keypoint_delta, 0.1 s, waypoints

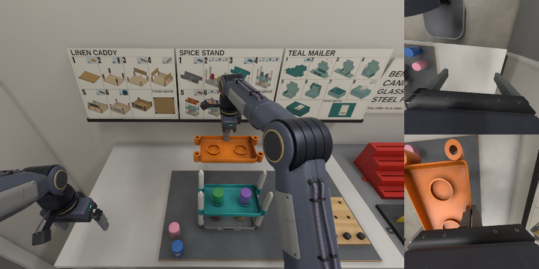R 94 496 550, 0 100 1, 0 -1 100, 3. L -347 570 241, 0 100 0, -100 0 0, 110. Base. Head 0 41. Camera 787, 0 66 75, 100 0 0

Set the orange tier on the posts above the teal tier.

R507487433501500502500500493 L500500499501499500501499500 B500500500 E499500
